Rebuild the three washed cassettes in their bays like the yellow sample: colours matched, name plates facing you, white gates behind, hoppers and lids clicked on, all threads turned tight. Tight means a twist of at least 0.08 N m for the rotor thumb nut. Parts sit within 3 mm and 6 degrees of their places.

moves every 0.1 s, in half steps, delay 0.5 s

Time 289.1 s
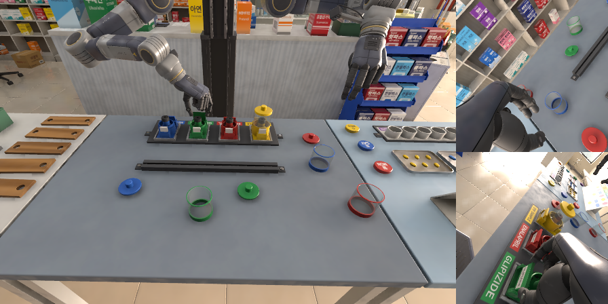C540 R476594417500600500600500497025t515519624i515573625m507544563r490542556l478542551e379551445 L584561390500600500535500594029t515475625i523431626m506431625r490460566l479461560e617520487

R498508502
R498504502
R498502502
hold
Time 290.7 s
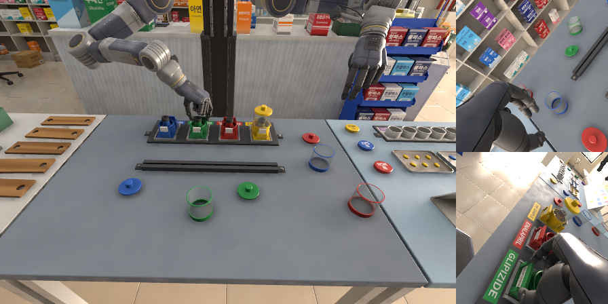C540 R476599416500600500600500497027t515518624i515575625m507544563r490542556l478542551e379553446 L584561390500600500535500594029t515475625i523431626m506431625r490460566l479461560e617520487

Rm500500506r500499507l501499505
Rm500501505l500499503
R498498502r499500504
Rt501499500l500500502
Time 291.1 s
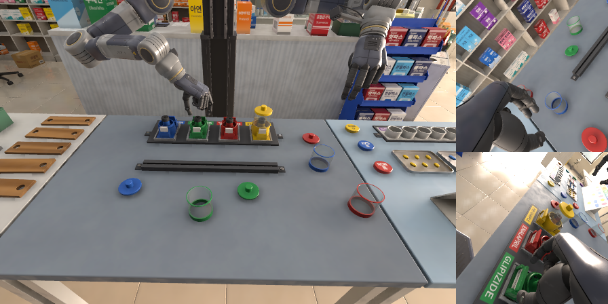C540 R476591416500600500600500497031t514514624i515578625m507544564r490542557l478541552e379549444 L584561390500600500535500594029t515475625i523431626m506431625r490460566l479461560e617520487

Rt500497501i501504501m499500506
Rt500489501i503513501m499503523
Rt500481500i505520500m498526543l500500501
Rt501478498i506518498m500552544r500500501
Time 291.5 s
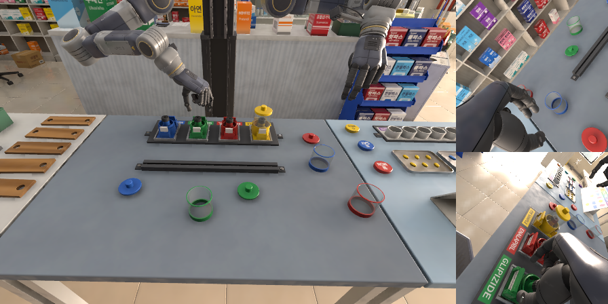C540 R476590416500600500600500497032t514514624i515579625m507544572r491540564l479539557e379549443 L584561390500600500535500594029t515475625i523431626m506431625r490460566l479461560e617520487

Ri506513498m499556527
Rm502538508l501500501
Rm501517500
hold
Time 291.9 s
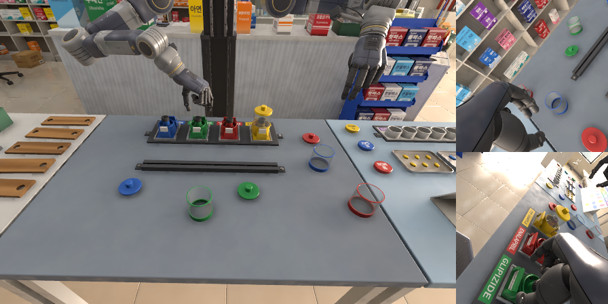C540 R476590417500600500600500497044t515507625i517588627m506544589r490541565l478539558e379549443 L584561390500600500535500594029t515475625i523431626m506431625r490460566l479461560e617520487

hold
hold
R502498478500506500500t499510501i500495501m500495500
R504496452500512500500i500488501m500488500
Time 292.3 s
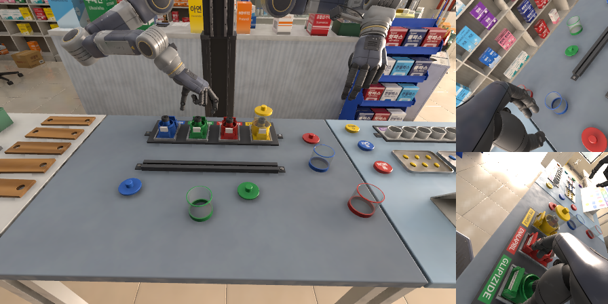C540 R476590416500600500600500497096t515489623i524605624m505603626r490541566l479539559e379549443 L584561390500600500535500594029t515475625i523431626m506431625r490460566l479461560e617520487

R506496426500518500500t500509501i500487500m500488500
R508496408500522500500t500506501i500496500m501495500e522492460
R508494400500526500500t500502500i500501500e526488454
R508494398498526500500t500507500i500499500m500498500r500500499l500500499e528488456
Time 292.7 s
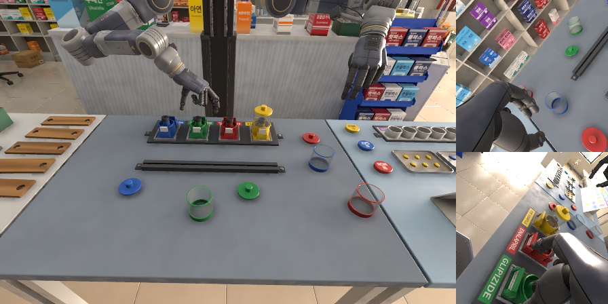C540 R476589413500600500600500494094t515494624i524602625m506603625r490541566l479539560e379549442 L584561390500600500535500594029t515475625i523431626m506431625r490460566l479461560e617520487

R508494398498526500500t500502500m500497500r500499500l500499500e532488456
R508494398498526500500t500503500i500498500l500500499e534488456
R510496398498526498500t500499500i500499500m500498500l500500501e538486456
R510496398498526498500t500499500e540484456
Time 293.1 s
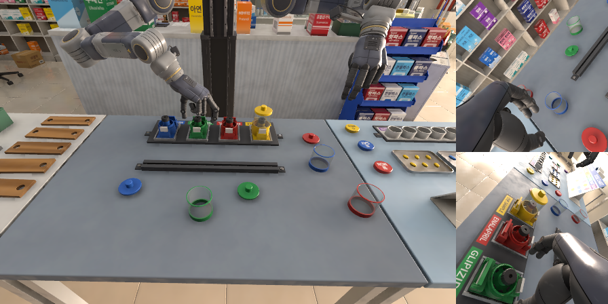C540 R478589395500600501598500479079t515501625i524594626m507595625r490541566l479539560e384547433 L584561390500600500535500594029t515475625i523431626m506431625r490460566l479461560e617520487

R508496398498526500500
R508496400498526500500
R508498398498526500500
R508500398498526500500e560478458
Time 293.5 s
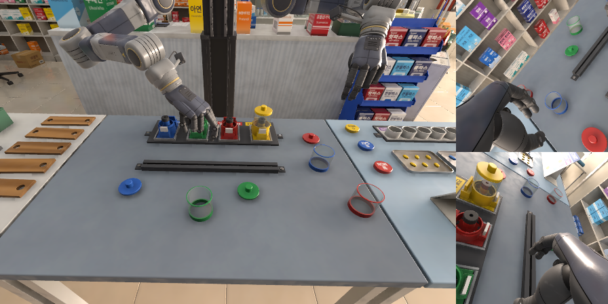C540 R480588372500600501592500460073t515504624i524592625m506592625r490540566l478539559e392544423 L584561390500600500535500594029t515475625i523431626m506431625r490460566l479461560e617520488

R508502400498526500500e564474460
R506506408498524500500
R502516436498516500500
R500522466498508500500
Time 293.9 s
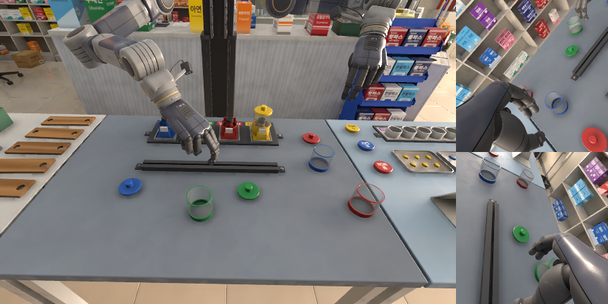C540 R483587348500600501582500443073t515503624i524591625m506591625r490540566l478539560e403541414 L584561390500600500535500594029t515475625i523431626m506431625r490460566l479461560e617520488

R498516488498504502500
hold
R496498504498500500500
hold
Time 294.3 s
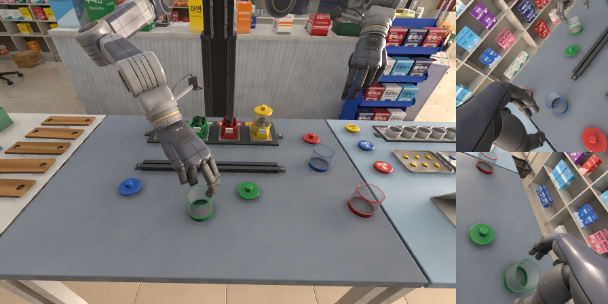C540 R485590328501600501571500429073t515503624i524591625m506591625r490540566l478539560e417537407 L584561390500600500535500594029t515475625i523431626m506431625r490460566l479461560e617520488

R498500502
hold
R500500502
R500508502
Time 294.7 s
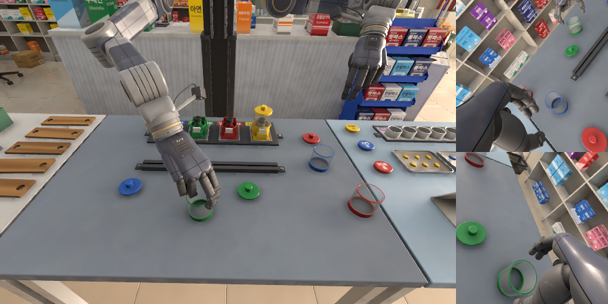C540 R485591327500600500570500429073t515503624i524591625m506591625r490540566l478539560e418538407 L584561390500600500535500594029t515475625i523431626m506431625r490460566l479461560e617520488

R502520500
R502528500
R500532502t500504500i500496500m500496500
R498526504i500495500m500495500
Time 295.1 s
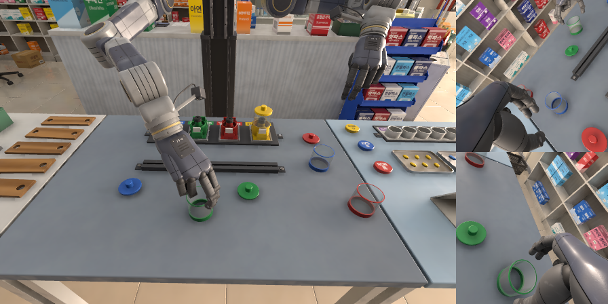C540 R485592327500600500570500429073t515503624i524591625m506591625r490540566l478539560e418538407 L584561390500600500535500594029t515475625i523431626m506431625r490460566l479461560e617520488

R498514502t500504500i500495500m500495500
R498506502i500499500m500499500l501500500
Rt500509500i500496500m500496500r500501498l501500498
Rt500502500i500498500m500498500r500501500l501500500
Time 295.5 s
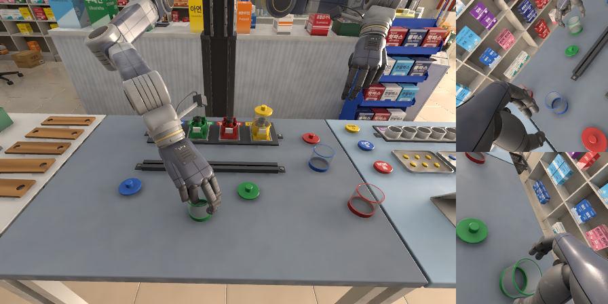C540 R485598327500600500570500429072t515503624i524590625m506591625r490540566l478539560e420541407 L584561390499600500535500594029t515475625i523431626m506431625r490460566l479461560e617520488

Rt500509500i500494500m500494500r500501498l500500498
Rt500504500i500495500m500495500r500500501l500500501
Ri500495500m500495500
Rt500503500i500498500m500498500l500500501
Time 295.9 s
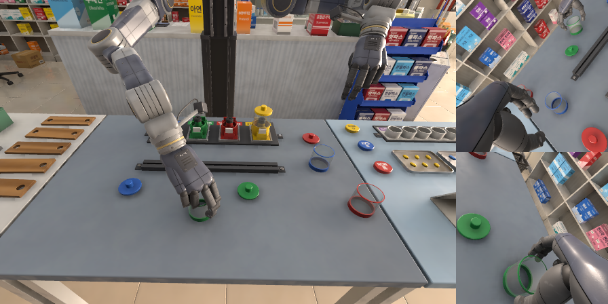C540 R485600327500600500570500429062t515509625i523586625m506586625r490540566l479539560e421542407 L584561390500600500535500594029t515475625i523431626m506431625r490460566l479461560e617520488

Rt501512499i500495500m500495499r500500498l500500498
Rt501521497i499492499m500492498r500500497l501500497
Rt501522496i499491499m500490498r500500497
Rt501523495i499488498m500488497r500500497l501501497
Rr500500497
Rt501522496l500500498
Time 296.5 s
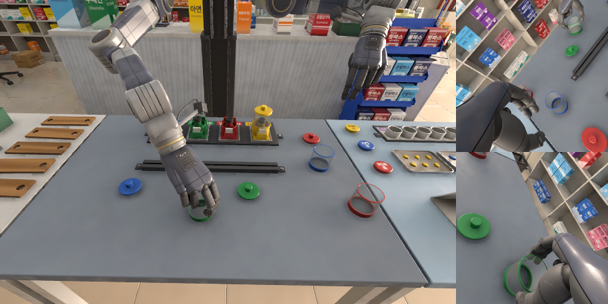C540 R485600327500600500570500429053t515513625i524581626m506581626r490540566l478539559e421542407 L584561390500600500535500594029t515475625i523431626m506431625r490460566l479461560e617520488

Rr500500497l500500498
R498494504
R498478512t502523496i499489499r500501497l500501498
R494460524e470482502
R490452554e444484512
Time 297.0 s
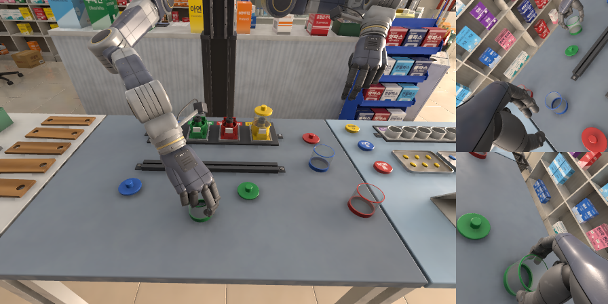C540 R485600327500600500570500429051t515515624i524580625m506581625r490540561l479540555e421542407 L584561390500600500535500594029t515475625i523431626m506431625r490460566l479461560e617520488

R488452582r500501499l500501498e428492524
R486460596e428496530
R486466602e434498534
R488470604r499501499e442502536
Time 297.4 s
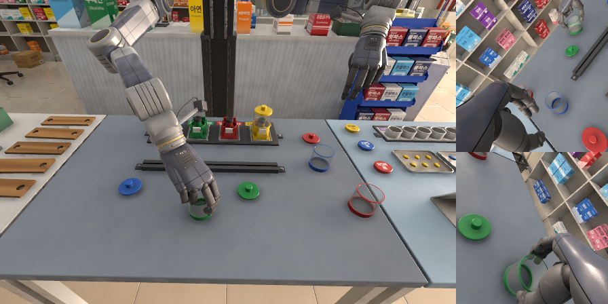C540 R485597328500600500570500429051t515514624i524580625m507580625r490541558l478540553e417540408 L584561390499600500535500594029t515475625i523431626m506431625r490460566l479461560e617520488

R488472604e448502536
R486476604e452502536
R486478606e458502536
R486480606e462504536
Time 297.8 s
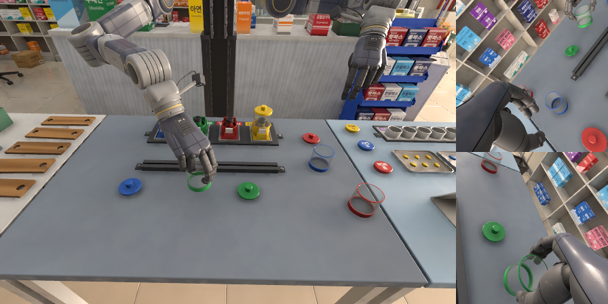C540 R483587346500600499570500429051t515514624i524580625m507580625r490542557l478541551e401539414 L584561390499600500535500594029t515475625i523431626m506431625r490460566l479461560e617520488

R486482606e466504536
R486488606e468506538
R486492604e472508538
R486502602e476514538
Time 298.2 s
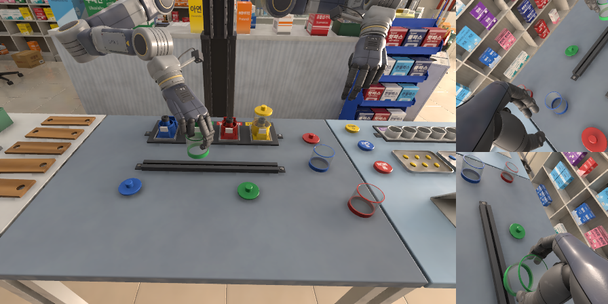C540 R480582369500600499570499429051t515514624i524580625m507580625r489542556l478542551e390540423 L584561390499600500535500594029t515475625i523431626m506431625r490460566l479461560e617520488

R488514592e480520538
R492530558e490522532
R498536522
R500524506
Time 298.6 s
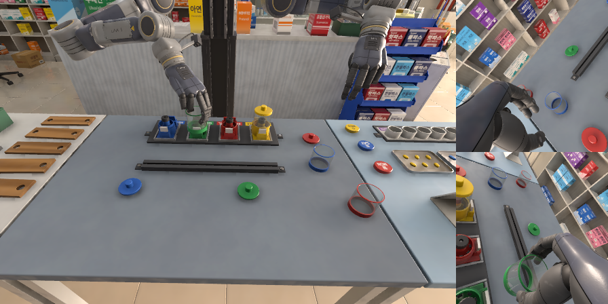C540 R477578392500600499570499429051t515514624i524580625m507580625r489542556l478542551e382541432 L584561390500600500535500594029t515475625i523431626m506431625r490460566l479461560e617520488

hold
R500500500
hold
hold
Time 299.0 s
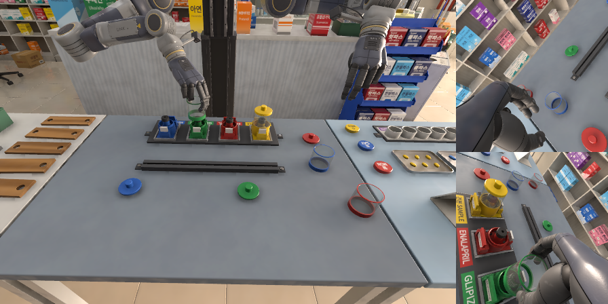C540 R475584408500600500570500429051t515514624i524580625m507580625r489542556l478542551e379546439 L584561390500600500535500594029t515475625i523431626m506431625r490460566l479461560e617520487

R500500500
R502500498
R500502498t503523496r500501500
R498504500
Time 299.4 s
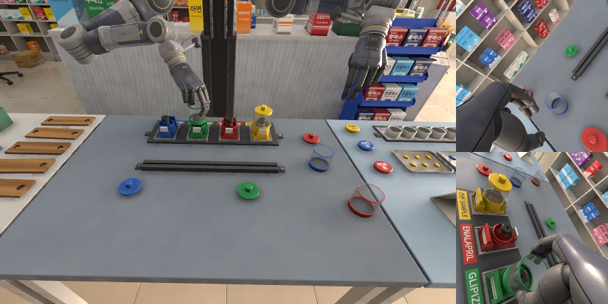C540 R475585408500600500570500429051t515514624i524580625m507580625r489542556l478542551e380546439 L584561390500600500535500594029t515475625i523431626m506431625r490460566l479461560e617520487

R498510502
R500512502
R500512502
R498512502
R498508502
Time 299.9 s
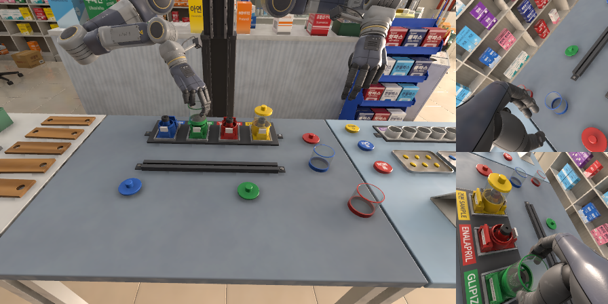C540 R475586407500600500570500429051t516514624i524580625m507580625r490543556l478542551e380547439 L584561390500600500535500594029t515475625i523431626m506431625r490460566l479461560e617520487

R498506504
hold
hold
R500502502
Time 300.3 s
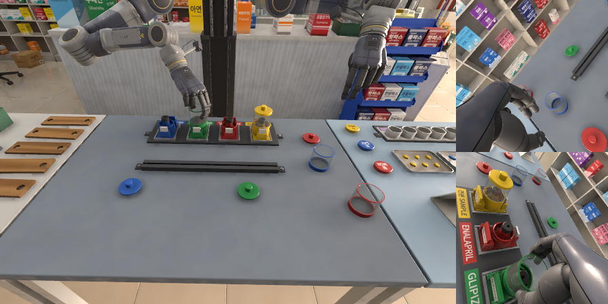C540 R475588407500600500570500429051t516514624i524580625m507580625r490543556l478542551e380548440 L584561390500600500535500594029t515475625i523431626m506431625r490460566l479461560e617520487

hold
R500504502t502531493i498484498m499485497
R500510502t503540488i498480496m499481495
R498518502i498480496m500480495
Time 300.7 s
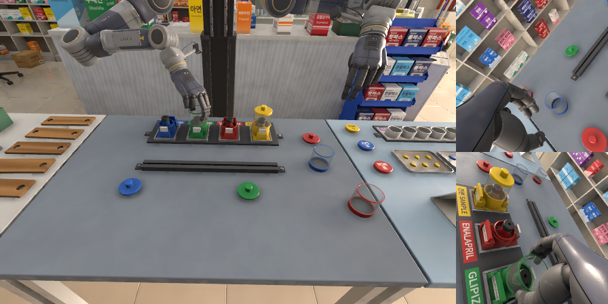C540 R475589407500600500570500429051t516514624i524580625m507580625r490543556l478542551e380549441 L584561390500600500535500594029t515475625i523431626m506431625r490460566l479461560e617520487

R498524502t503542487i498479496
R498530502t503541487m500480494
R498534502
R496536500t503538489i499481496m499481495
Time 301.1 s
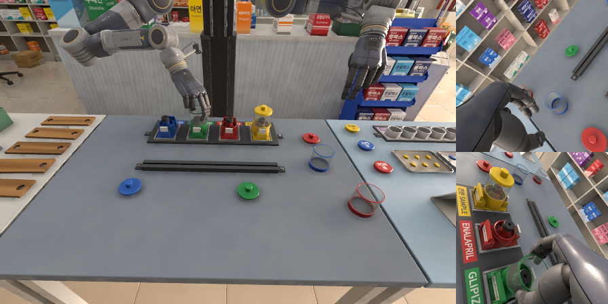C540 R476589407500600500570500429050t516514624i524579625m506580625r490543556l478542551e380549441 L583561390500600500535500594029t515475625i523431626m506431625r490460566l479461560e617520487

R496534502t503537490i499483497m500483496
Rm500484497
Rt503537491
Rt503536491m500485498
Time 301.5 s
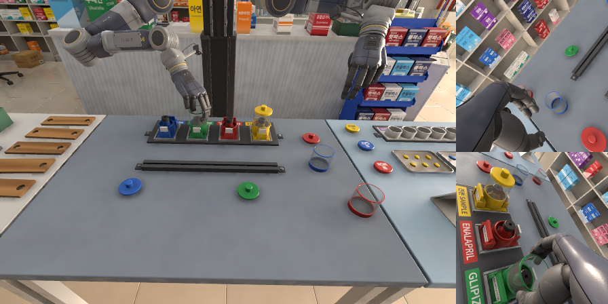C540 R476590407501600499570498429049t515514624i523578625m506579624r490543556l478542551e380550442 L583561390500600500535500594029t515475625i523431626m506431625r490460566l479461560e617520487

Ri499485498
hold
hold
hold
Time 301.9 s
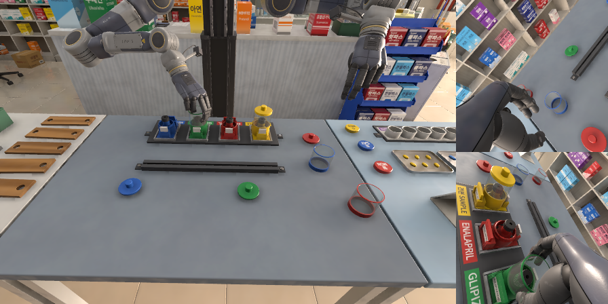C540 R476591407501600498570498429049t515513624i524577625m506578623r490543556l478542551e380550442 L584561390499600500535500594029t515475625i523431626m506431625r490460566l479461560e617520487

R496528502
R496520502t503535492 L494506492t500508500i500493500m500492500
R496508502 L488520480500504500500t500516500i500484500m500484500
R496502502t501518498i499492499m500492499 L478536466500508500500t500521500i500479500m500479500
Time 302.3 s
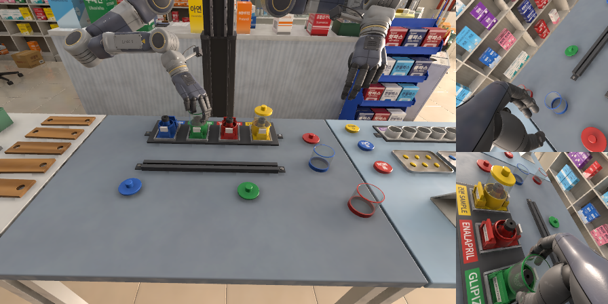C540 R476591407501600498570498429049t515513624i524577625m505578624r490543556l478542551e380550442 L584561390500600500535500594029t515475625i523431626m506431625r490460566l479461560e617520487

R496502502t500499500i500499500m500499500 L472552456500510498500e502520448
R496502502t500498500i500501500m500501500 L466562450498512498500e498526438
Rt500498500i500502500m500502500 L464564448498514500500e494532436
R496488502t500497500i500504500m500503500 L466566452500514500500e490534436
R498464502t500492499i500508500m500508500r500499502l500499501 L470568456500512500500e488536446
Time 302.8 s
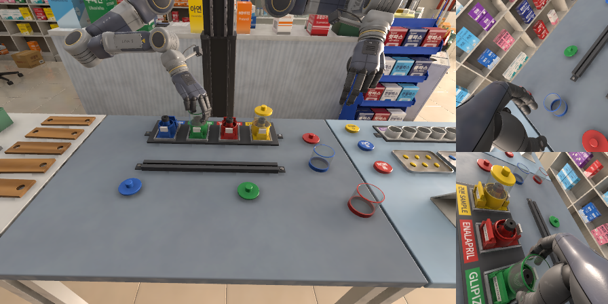C540 R476591407501600500570499429050t515513624i524578625m505579624r490543556l478542551e380550442 L581566386499600500538500592058t515489625i524416626m506416625r490460566l479461560e617522482

R480448500500504500500t500495500i499507500r500500504l501498505 L476560466498508500500e486536458
R448446494500508500500m501504501r500499504l500499504 L486546482e490526478
R420452488500512500500t500501500l501498504 L494526496
R404462486500514500500r500497504l501499504e448458584 L498510502
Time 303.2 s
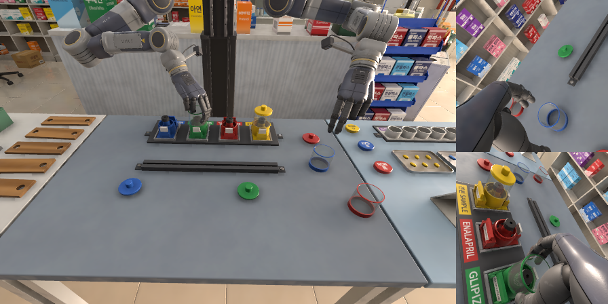C540 R475590407500600500570500429056t515510624i525580625m505581624r490543556l478542551e380549441 L574580374500600501547499588074t515498625i524408626m506409625r490460566l479461560e616529468

R398470484500514500500t500501500r500498504l501499504e454462596
R398472482500516500500r500499504l500501503e466470596
R398474482500516500500l500500501e478476590
R398476482500516500500r500500502l500500501e486480582
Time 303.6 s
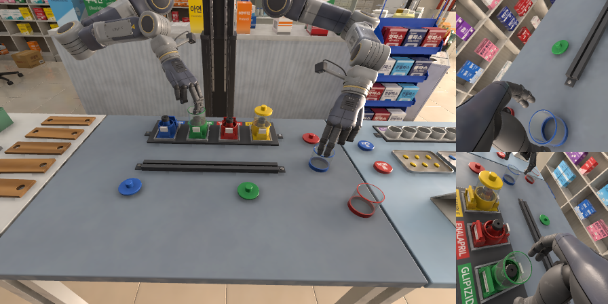C540 R465579405500600500566500425067t515505624i524587625m506588625r490542560l478540555e373542447 L571591369500600500551500586074t515498625i524408626m506409625r490460566l479461560e614535463

R398476482500516500500
R398474484500516500500
R398476484500516502500
R398476482500514502500e502488534
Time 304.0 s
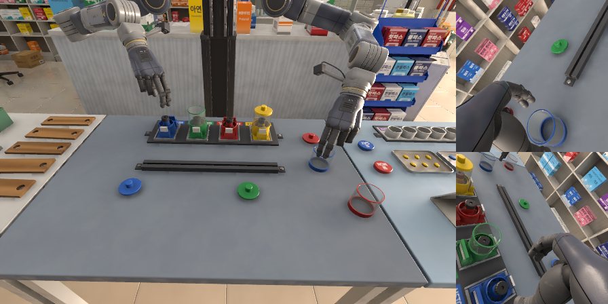C540 R442572401500600500556500417066t515506624i524587625m506587625r490540565l478539559e365535469 L571591369500600500551500586074t515498625i524408626m506409625r490460566l479461560e614535463

R398478482500514500500e502484526
R400478484500516500500e502486518
R414480486500514500500e500490512
R438486490500510500500
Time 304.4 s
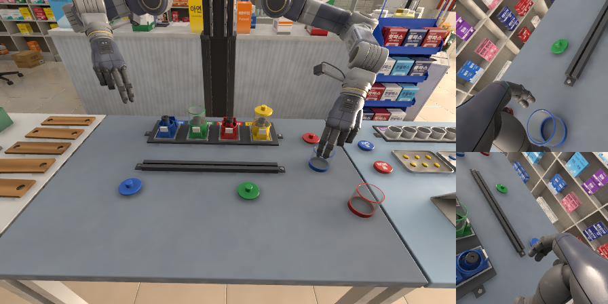C540 R420567397500600500546500411066t515506624i524587625m506587625r490540566l478539560e365533483 L571591369500600500550500586074t515498625i524408626m506409625r490460566l479461560e614535463

R462492496500506502500
R484496500
hold
R502500502500500500500
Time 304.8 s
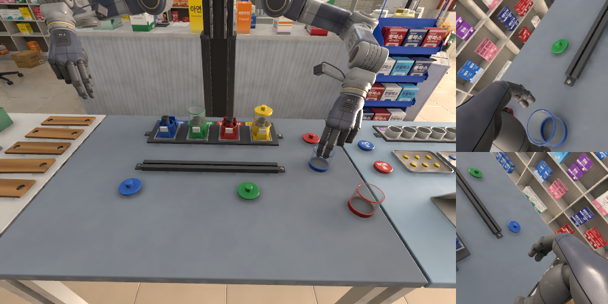C540 R398562393501600500536500407066t515506624i524587625m506587625r490540566l478539560e365530488 L571591369500600500550500586074t515498625i524408626m506409625r490460566l479461560e614535463

hold
hold
hold
R502500502
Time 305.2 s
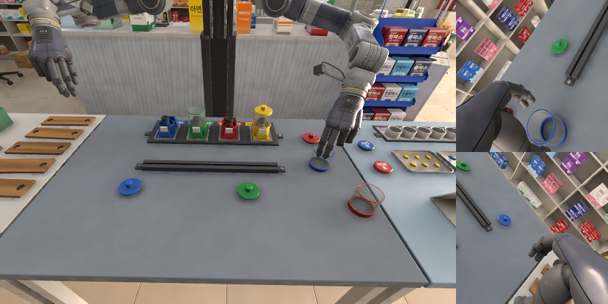C540 R393561392500600500533500406066t515506624i524587625m506587625r490540566l478539560e365530489 L571591369500600500550500586074t515498625i524408626m506409625r490460566l479461560e614535463

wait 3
L500510502
L500520502500502500500
L500530502
L500532502t500498500i500502500m500504500
L500526502t500497500i500503500m500505500
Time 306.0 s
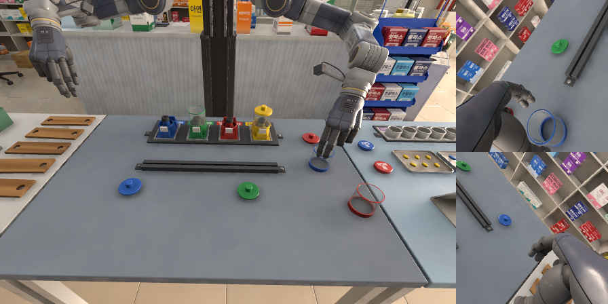C540 R393561392500600500533500406066t515506624i524587625m506587625r490540566l478539560e365530489 L571591369500600500550500586074t515498625i524408626m506409625r490460566l479461560e614535463

L502516502i500503500m500505500
L502506502t500497500i500503500m500503500
Lt500497500i500503500
L500500502t500493500i500507500m500505500
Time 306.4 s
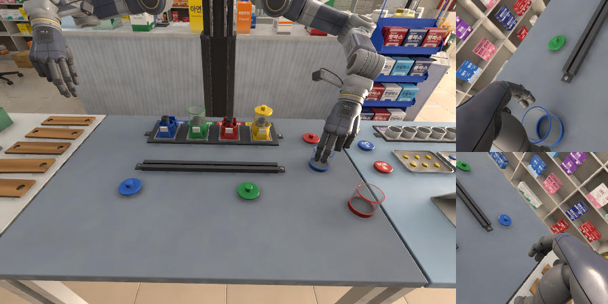C540 R393561392500600500533500406066t515506624i524587625m506587625r490540566l478539560e365530489 L571597369500600500551500586073t515497625i524409626m506409625r490460566l479461560e613538463

Lt500490500i500510500m500505500
Lt500491500i500509500m500505500
Lt500497500m500505500
Lt500501500i500501500m500501500
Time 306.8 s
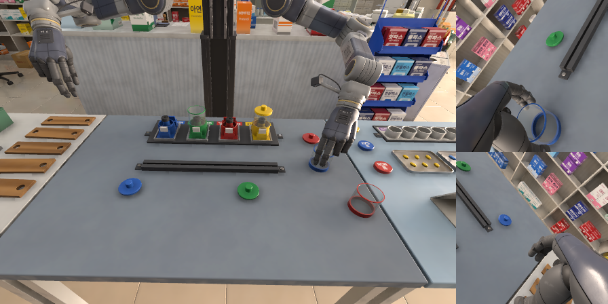C540 R393561392500600500533500406066t515506624i524587625m506587625r490540566l478539560e365530489 L571600369500600500551500586065t515494625i523413626m506414625r490460566l479461560e612540463

Lt500492499i500504499m500503499r500500499l500499499
Lt501482498i499507499m500506499r500500497l501500497
Lt501477496i499510498m500509498
Lr500500497l501499497
Lt502477496i499513498m500512497r500500497l501500497
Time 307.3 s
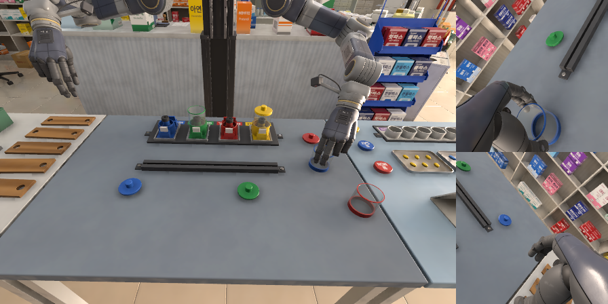C540 R393561392500600500533500406066t515506624i524587625m506587625r490540566l478539560e365530489 L571600369500600500551500586054t515489625i524420626m506420625r490460566l479461560e612540463

Lt502478496l501500498
Lr500500497l500500498
Ll500500498
L498496502
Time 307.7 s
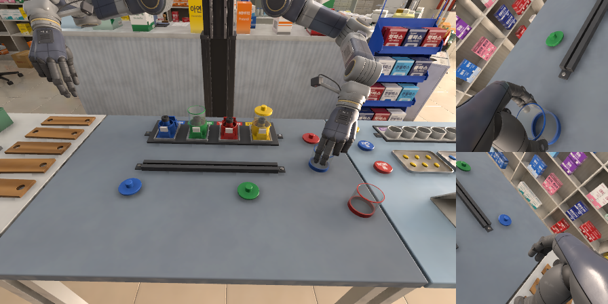C540 R393561392500600500533500406066t515506624i524587625m506587625r490540566l478539560e365530489 L571600369500600500551500586051t515486624i524420625m506420625r490460563l479461557e612540463

L488478506r500499497l500499498
L474460510e508474496
R500498502 L448452520e508468490
L420450528e506472486
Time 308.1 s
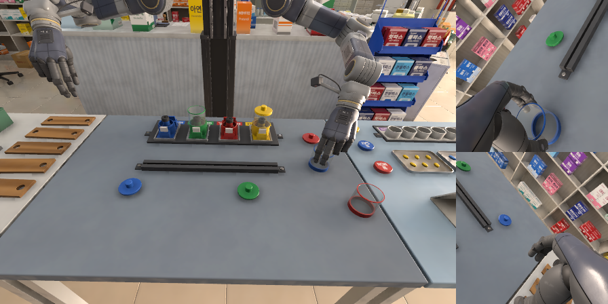C540 R393561392500600500533500406066t515506624i524587625m506587625r490540566l478539560e365530489 L571600369500600500551500586051t515486624i524421625m506420625r490460560l479461554e612540463

L406454530r500499499l500499499e502476476
L402460530e496480464
L400464532e490488454
L400466534r499498499l500499500e486492448
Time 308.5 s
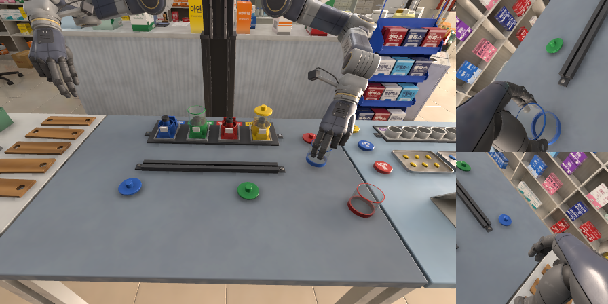C540 R393561392500600500533500406066t515506624i524587625m506587625r490540566l478539560e365530489 L564593371500600500551500586051t515486624i524421625m506420625r490459557l479460552e613535462

L402468534e478494438
L400470534e470496428
L400472534e462498422
L400472532e448496414
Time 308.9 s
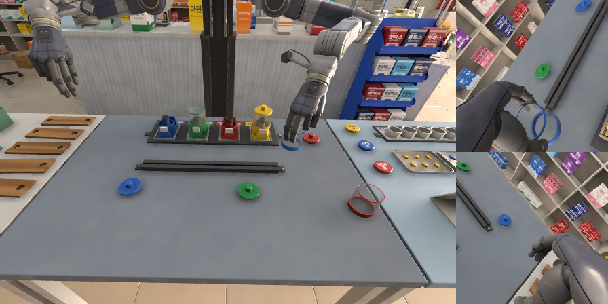C540 R393561392500600500533500406066t515506624i524587625m506587625r490540566l478539560e365530488 L540583378500600500551500586051t515486624i524421625m506420625r490458556l478459551e613531455

L398474532e436498410
L398478534e424494410
L398480536e414492414
L398482536e404492420
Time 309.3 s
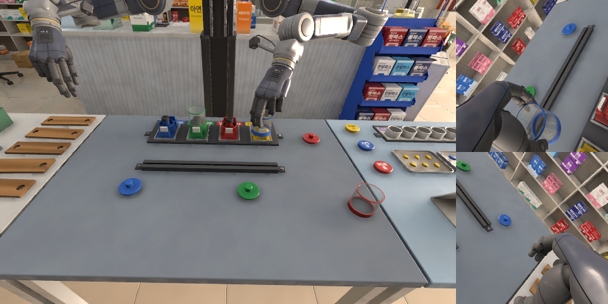C540 R393561392500600500533500406066t515506624i524587625m506587625r490540566l478539560e365530488 L520577385500600500551500586051t515486624i524421625m506420625r490457556l478458551e606530439

L398484534e394492428
L398488534e388490438
R502498502 L398492536e382494452
L398496536e382496464
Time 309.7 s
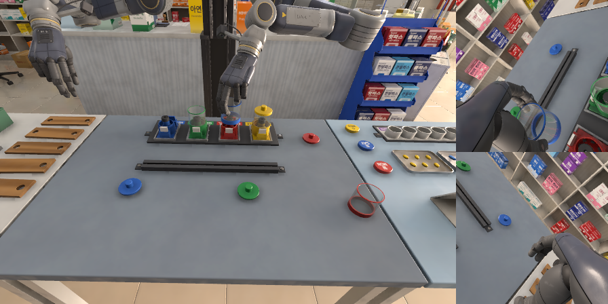C540 R393561392500600500533500406066t515506624i524587625m506587625r490540566l478539560e365530489 L497572392500600500551500586051t515486624i524421625m506420625r489457556l478458551e590528419

L398506536e382500476
L402518534e388506488
L416540530e406516500
L434558524e432526506
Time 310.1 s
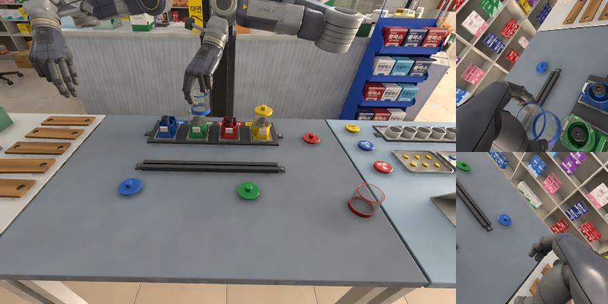C540 R393561392500600500533500406066t515506624i524587625m506587625r490540566l478539560e365530489 L474569399500600500551500586051t515486624i524421625m506420625r489457556l478458551e565527405

L464560514e464530508
L492550506e492526506
L502526502
hold
